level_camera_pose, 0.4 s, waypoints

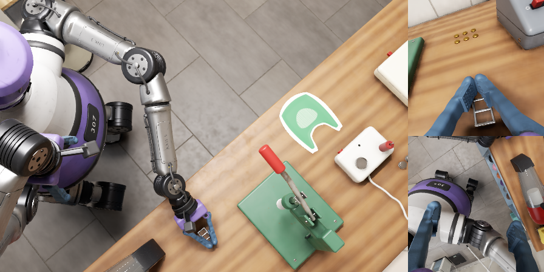R -278 814 122, 0 100 0, -6 0 -100, 100. L 18 1189 -31, 53 47 -71, -80 0 -60, 0. Camera 1207, 0 97 22, 100 0 0
R430704280500600500494500400100 L505797242553547429420500440000

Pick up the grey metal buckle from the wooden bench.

L480798270559547434425500434000
